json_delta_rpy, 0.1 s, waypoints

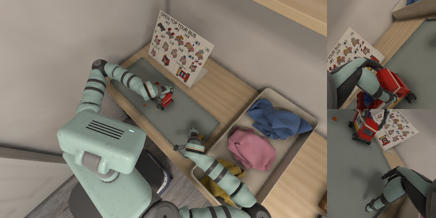R 437 -90 64, 1 1 -100, 86 50 1, 51, tips 13 -4 105, 13 83 105, 5 36 63. L 493 160 117, 0 2 -100, -100 2 0, 72, tips 12 3 104, 20 -81 105, 6 -81 105. Base. Camera 227 -146 897, 24 31 -92, 72 -69 -4

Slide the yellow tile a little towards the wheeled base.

{"right": {"position": {"x": 18.3, "y": -17.9, "z": -5.0}, "rotation": {"roll": -0.1, "pitch": 0.2, "yaw": -12.6}, "thumb": {"thumb_x": 0.0, "thumb_y": -0.5, "thumb_z": -0.1}, "index": {"index_x": 0.1, "index_y": 0.3, "index_z": -0.1}, "middle": {"middle_x": 0.0, "middle_y": -0.3, "middle_z": -1.0}}, "left": {"position": {"x": -1.7, "y": 4.5, "z": 23.3}, "grip": 0.88, "thumb": {"thumb_x": 0.0, "thumb_y": -0.9, "thumb_z": 0.0}, "index": {"index_x": 0.0, "index_y": 0.4, "index_z": 0.0}, "middle": {"middle_x": 0.0, "middle_y": 0.6, "middle_z": 0.8}}, "base": {"forward": 0.8, "left": 0.5, "turn_left": 0.0}}
